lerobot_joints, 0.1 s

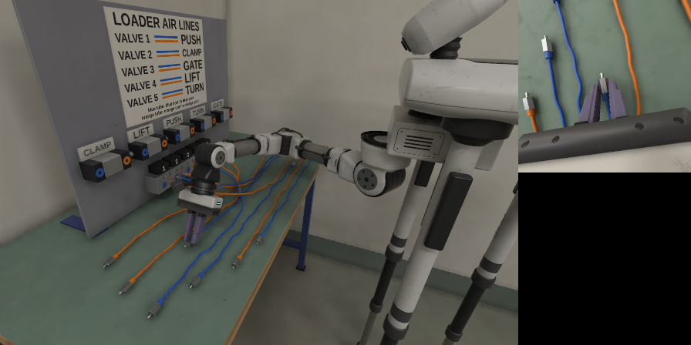R joints 31 87 -81 111 96 -70 -9, 662 300 28, 0 49 -87, 100 -2 -1, 14. Torso joints 557. Base. Camera 276 750 503, 36 -82 -44, -91 -41 2
{"j1.pos": 30.8, "j2.pos": 87.3, "j3.pos": -81.4, "j4.pos": 111.3, "j5.pos": 95.6, "j6.pos": -69.8, "j7.pos": -8.6, "grip.pos": 13, "t1.pos": 557.1, "forward.pos": 0.0, "left.pos": 0.0, "turn_left.pos": 0.0}

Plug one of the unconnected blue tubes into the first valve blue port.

{"j1.pos": 31.8, "j2.pos": 89.5, "j3.pos": -80.2, "j4.pos": 112.5, "j5.pos": 94.3, "j6.pos": -69.6, "j7.pos": -0.6, "grip.pos": 0, "t1.pos": 561.0, "forward.pos": -0.1, "left.pos": 0.0, "turn_left.pos": 0.0}
